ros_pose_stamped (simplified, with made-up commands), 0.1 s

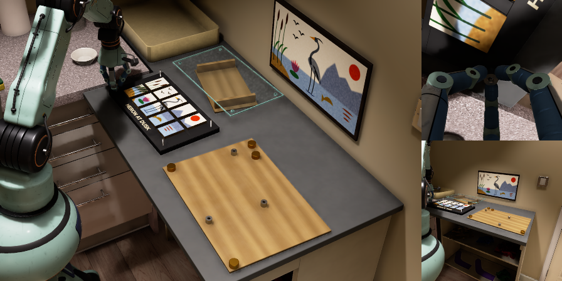R 309 441 47, -1 0 -100, -99 -15 1, 13, tips 0 -15 146, 12 6 146, -13 7 146. Base. Camera 7 -1197 1171, 28 71 -64, 93 -37 0
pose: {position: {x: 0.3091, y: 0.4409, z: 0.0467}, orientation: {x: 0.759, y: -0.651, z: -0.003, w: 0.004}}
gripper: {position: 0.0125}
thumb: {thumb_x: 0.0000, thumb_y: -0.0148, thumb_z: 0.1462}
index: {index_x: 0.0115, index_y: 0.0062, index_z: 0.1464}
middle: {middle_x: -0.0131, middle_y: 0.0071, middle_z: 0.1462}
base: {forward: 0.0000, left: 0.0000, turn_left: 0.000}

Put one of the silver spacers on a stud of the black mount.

pose: {position: {x: 0.3091, y: 0.4409, z: 0.0417}, orientation: {x: 0.759, y: -0.651, z: -0.003, w: 0.003}}
gripper: {position: 0.0000}
thumb: {thumb_x: 0.0000, thumb_y: -0.0074, thumb_z: 0.1425}
index: {index_x: 0.0013, index_y: 0.0006, index_z: 0.1407}
middle: {middle_x: -0.0028, middle_y: 0.0018, middle_z: 0.1405}
base: {forward: 0.0000, left: 0.0001, turn_left: 0.000}
